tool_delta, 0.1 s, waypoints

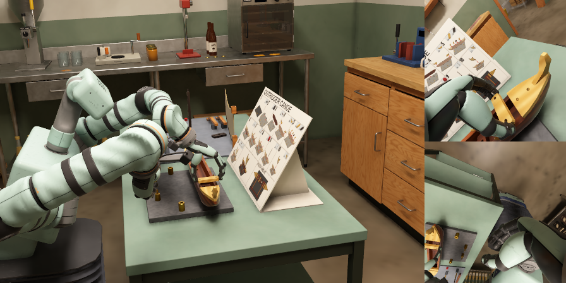R -143 394 935, 12 20 97, -41 90 -14, 20, tips 13 23 105, 20 55 105, 5 56 105. L -36 518 1217, 1 100 -2, -98 1 -20, 56, tips 13 -6 104, 20 -74 105, 5 -74 105. Base. Camera 626, -1 32 95, 100 5 0

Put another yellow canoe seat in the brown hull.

R500500501500500500501t500500500m500500500 L499501505499496501485t501491500i500504500m500504500 B500499500
